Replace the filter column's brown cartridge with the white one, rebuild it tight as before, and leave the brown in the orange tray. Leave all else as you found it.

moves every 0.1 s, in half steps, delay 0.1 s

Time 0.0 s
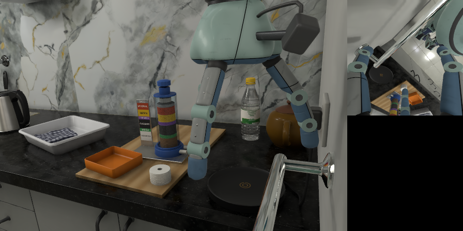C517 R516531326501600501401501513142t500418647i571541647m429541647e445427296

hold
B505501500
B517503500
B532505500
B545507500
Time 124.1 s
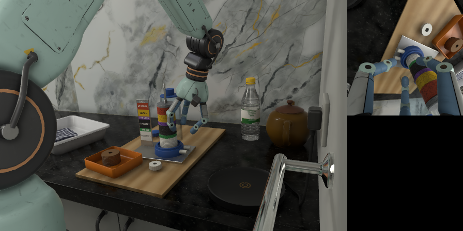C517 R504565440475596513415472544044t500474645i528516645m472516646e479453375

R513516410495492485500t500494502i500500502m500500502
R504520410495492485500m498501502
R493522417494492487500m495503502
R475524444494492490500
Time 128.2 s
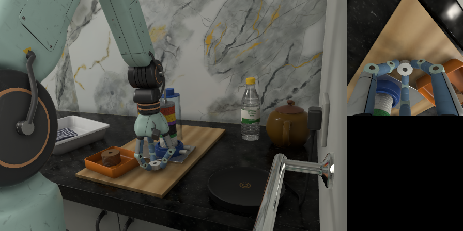C517 R479585426500600500404500529030t500477646i518511646m479512646e463451380

R501450503500484500500
R504424509500464500500
R505406515499452502500
R507396516499444502500
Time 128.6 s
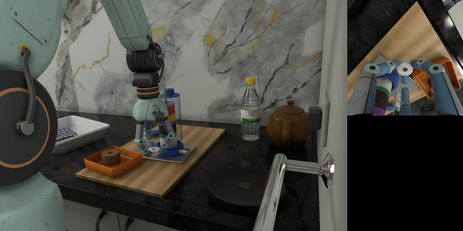C517 R480572427500600500401500511030t500477646i519511646m479512646e461446374

R507394516500442500500
R508392518500440500500
R509394521499442502500
R510396527499442502500
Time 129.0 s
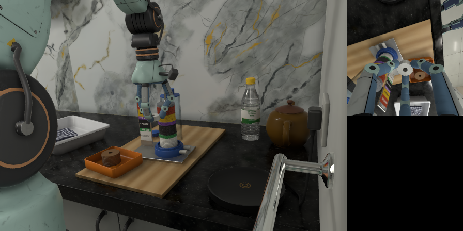C517 R481548431500600500405500467030t500477646i519511646m479512646e458439363

R513400533500442500500
R517410542500444500500
R520436553499450502500
R524468562499456502500
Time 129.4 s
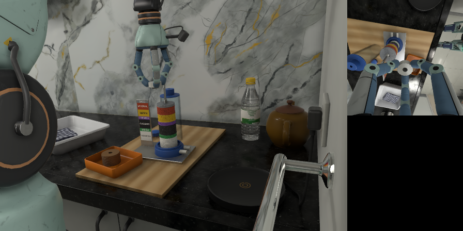C517 R484527439500600500428500431030t500477646i519511646m479512646e458437360

R524496558500464500500
R518510545502472501500
R510512527502484501500
R505508512501494498500
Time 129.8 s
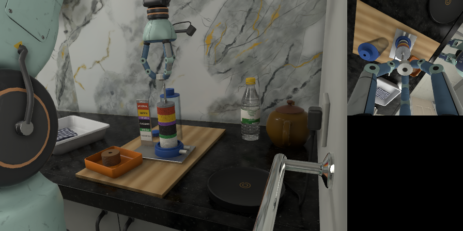C517 R489526450499600500447499415030t500477646i519511646m479512646e461443370

R501502503501498498500
hold
hold
hold
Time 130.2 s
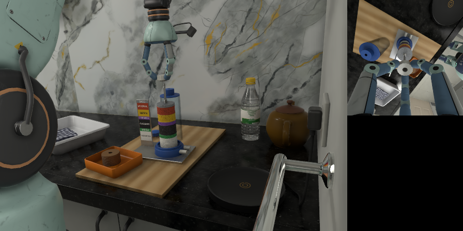C517 R489526451500600500449500414030t500477646i519511646m479512646e462444371

hold
hold
R499506502i491493496m512493495
R501510503
R501508503
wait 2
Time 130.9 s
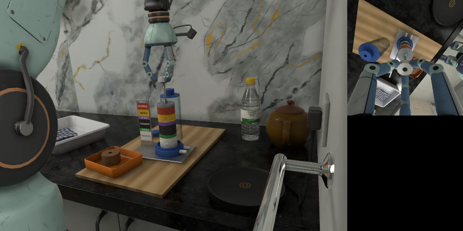C517 R489528451500600500448500414030t500477647i519511646m479512646e462445372

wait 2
R498502499
R498506499
R498508499
R500508500
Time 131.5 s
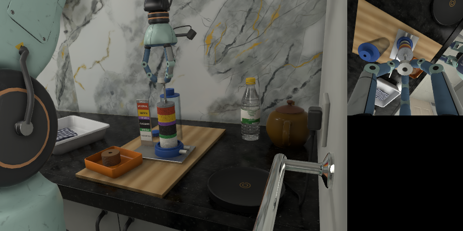C517 R489528451500600500448500414030t500477647i519511646m479512646e462445372

hold
hold
hold
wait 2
R500514500
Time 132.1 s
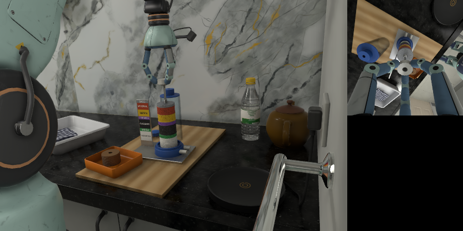C517 R489529451500600500448500414030t500477647i519511646m479512646e462445372

R500532500
R498546499
R500552500
R501544498
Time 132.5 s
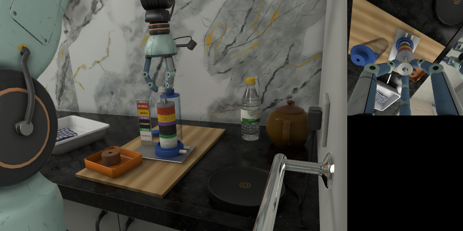C517 R489537451500600500448500414030t500477647i519511646m479512646e462446373

R501528498
R498514499
hold
R498502499i490495496m510494495
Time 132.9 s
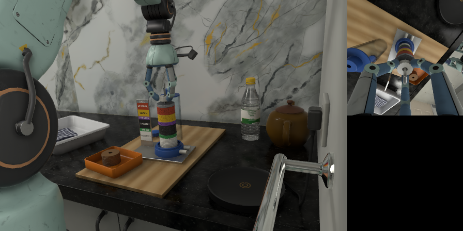C517 R489542451500600500448500414030t500477647i520510647m480512646e463447375

hold
hold
R500502500500544500500t500508497i491496497m508495496
R499502502500588500500t500507497i493497497m507495497
R499502502500602500500t500506498i494498498m506495497
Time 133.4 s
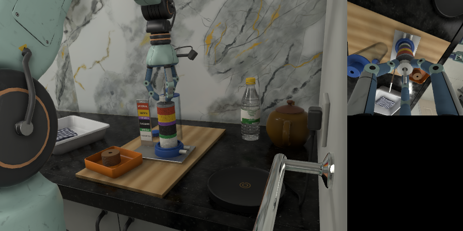C517 R489542451500600500431500428030t500477647i520511647m480512646e463447375

R499502502498604499500t500505498i495498498m505496498
R499502502498604499500
R499502502500604500500t500504498
R499502502500606500500i495498498m504496498
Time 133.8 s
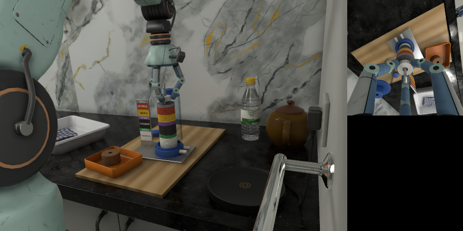C517 R489542451500600500400500498031t500477646i520511647m480512646e463448375

R501502503500604500500
R502502501500604500500t500504499i496498499
R502502501499604497500
R502502501499606497500
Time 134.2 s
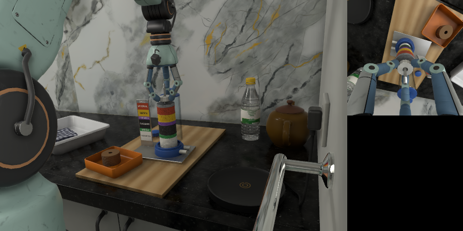C517 R489542451500600500428500569031t500477646i521511647m480513646e463448375

R502502501500604500500
R502502501500602500500i495499499m503496499
R502502501500604500500
R503502499499606497500
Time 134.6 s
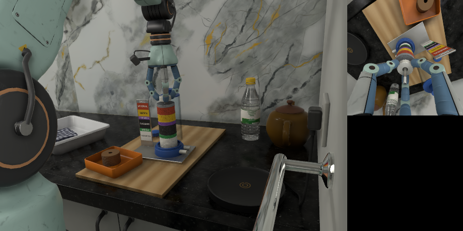C517 R489542451500600500507500600031t500476646i520511647m480512646e463448375

R503502499499606497500
R503502499500602500500
R503502499500604500500
R503502499498604499500
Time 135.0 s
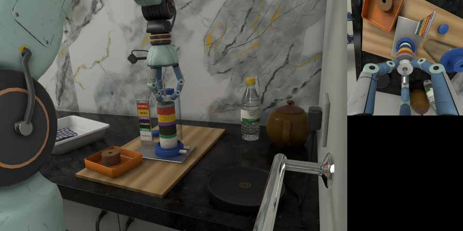C517 R489542451500600500569500572031t500476647i521511647m480512646e463448375

R501502498499604497500
R501502498499606497500
R502502497500604500500
R502502497500604500500
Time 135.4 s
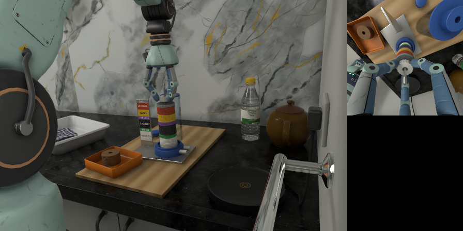C517 R489542451500600500600500491031t500476647i521511647m480512646e463447375

R501502498498604499500
R501502498498604499500
R499502497499604497500
R499502497499604497500
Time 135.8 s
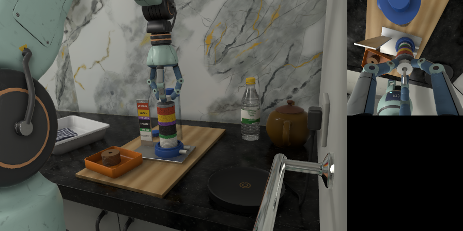C517 R489542451500600500572500431031t500476647i520511647m480511646e463448375

R498502499500606500500
R498502499500604500500
R498502499498598499500
R498502499498562499500
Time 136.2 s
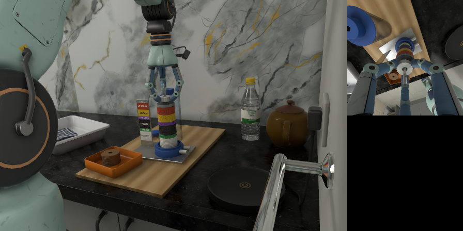C517 R489542451500600500503500400031t500476647i520511647m479511646e463447375

hold
hold
R500502500500500500500
Rt500503499i496498499m502499499
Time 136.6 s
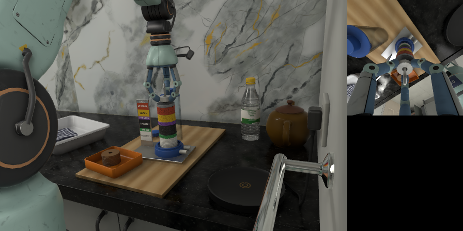C517 R489542451500600500484500401031t500476647i520511647m479511646e463447375

R498502499500496500500t500501500i499499500m501499500
R498502499500490500500t500499500i501500500m499500500
R498502499500482500500t500497500i503502500m497501500
R500502500499468502500t500495500i504502500m496503500
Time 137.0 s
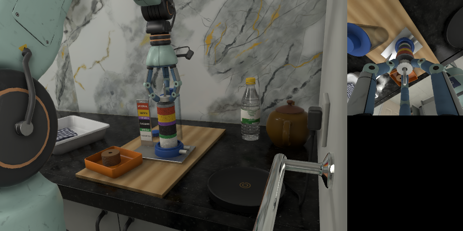C517 R489543451500600500489500401033t500475647i521511647m479511646e463447375

R500500500499438502500m497502500
R500500500500408500500t500498500i503502500
R500498500502394501500
R500498500501390503500m500501500
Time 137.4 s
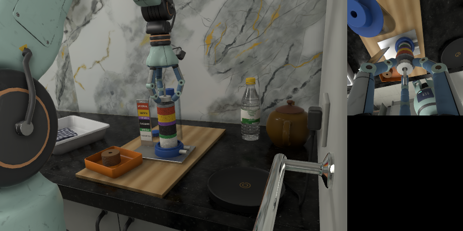C517 R489543451500600500551500414041t500471647i525514647m475514646e463447375

R500500500499390502500
R502502501500392500500
R502500501502392501500
R500500500501390503500
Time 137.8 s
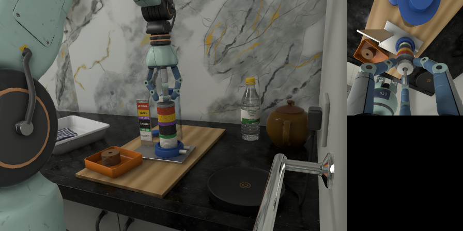C517 R489543451500600500595500469042t500471647i526514647m476514646e463448375

R500500500499392502500
R500500500500392500500
R500500500502392501500
R500500500501392503500
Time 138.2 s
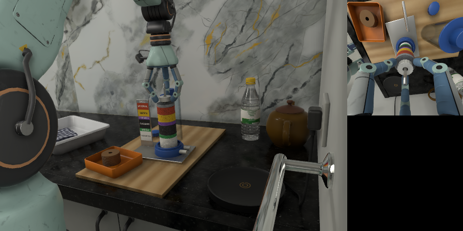C517 R489543451500600500587500549042t500471647i526514647m476514646e463448375

R500500500499392502500
R500500500500392500500
R500500500500390500500
R500500500499390502500
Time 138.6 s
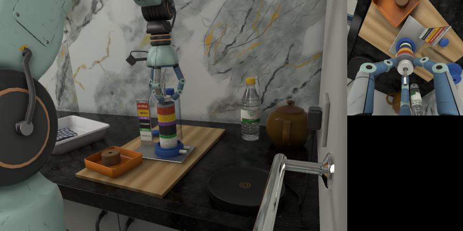C517 R489543451500600500523500597042t500471647i526514647m476514646e463447375

R500500500499390502500
R500500500502392501500
R500500500502392501500
R500500500499392502500
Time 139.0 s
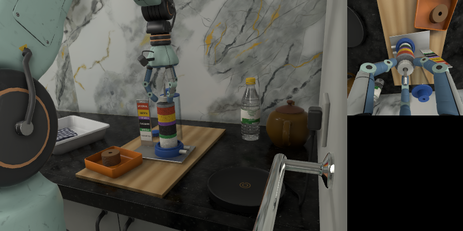C517 R489543451500600500444500583042t500471647i526514647m476514646e463447375

R500500500499390502500
R501500503502392501500
R500500500502392501500
R500500500500390500500
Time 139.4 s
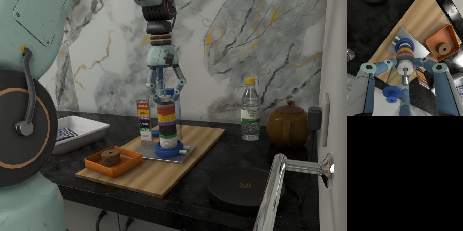C517 R489543451500600500401500515042t500471647i526514647m476514646e463448375

R500500500500390500500
R500500500499392502500
R500500500499394502500
R500500500502398501500
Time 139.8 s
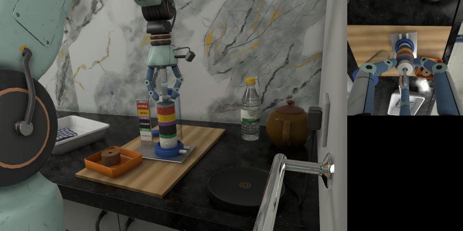C517 R489543451500600499422499438042t500471647i526514647m476514646e463448375

R500500500502436501500
R500500500500478500500
hold
hold
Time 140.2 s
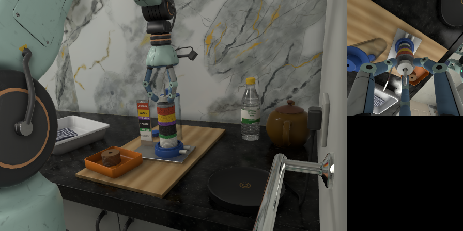C517 R489543451500600500452500412042t500471647i526514647m476514646e463448375

hold
Rt500506499i494497499m504498500
hold
Rt500505500m504497500
Rt500504500i495498500m504497500
Rt500499500i499500500m500499500
